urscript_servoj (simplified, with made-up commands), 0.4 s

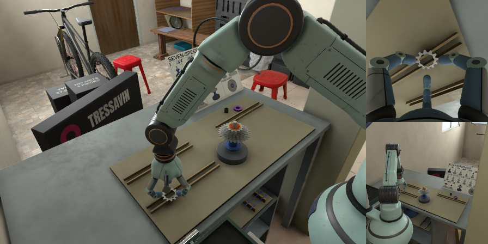R joints -35 46 97 -4 34 14, 430 306 864, 0 0 -100, 91 41 0, 51, tips 0 -33 135, 29 17 134, -29 17 134. Torso joints 319. Base. Camera -4 570 1490, 65 -50 -58, -63 -77 -4
servoj([-0.6072, 0.8043, 1.6863, -0.0767, 0.5893, 0.2491])
rq_move(164)
set_thumb([0.000, -0.033, 0.135])
set_index([0.029, 0.017, 0.134])
set_middle([-0.029, 0.017, 0.134])
set_torso([0.319])
set_base([0.000, 0.000, 0.0000])

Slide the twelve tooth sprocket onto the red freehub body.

servoj([-0.6042, 0.8168, 1.6828, -0.0768, 0.5797, 0.2467])
set_middle([-0.029, 0.017, 0.135])
